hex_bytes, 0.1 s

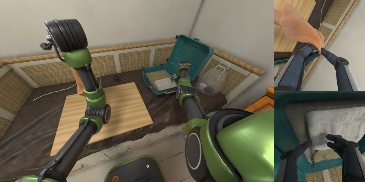R 403 628 770, -27 93 23, -91 -18 -36, 38, tips 0 -28 145, 12 27 146, -12 28 146. L -313 182 457, -37 69 63, -58 -69 42, 0, tips 0 9 146, 12 -7 147, -12 -5 147. Base. Head -18 46. Camera 722, 0 72 69, 100 0 0

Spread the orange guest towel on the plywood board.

7FA81A78881780D7FCB31800800800800800800800800800800800800800800800FFF800800800800800800800800800800800800800800
